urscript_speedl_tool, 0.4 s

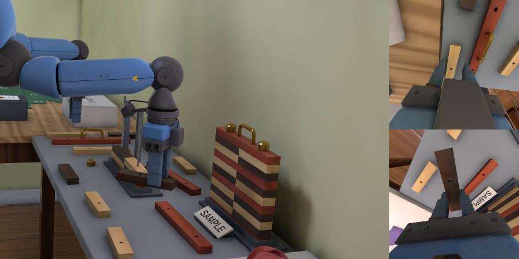R -45 393 1196, 0 100 0, 32 0 95, 29. L -367 446 1933, 1 100 0, 35 0 -94, 44. Base. Camera 520, 2 23 97, 100 -9 0

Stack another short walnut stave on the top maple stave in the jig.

speedl(in_tool([0.080, 0.156, -0.099, -0.01, 0.00, -1.19]), a=5) # right
rq_move(254) # right
speedl(in_tool([0.000, 0.000, 0.000, 0.00, 0.00, 0.00]), a=5) # left
rq_move(136) # left
set_base([0.000, 0.000, 0.000])
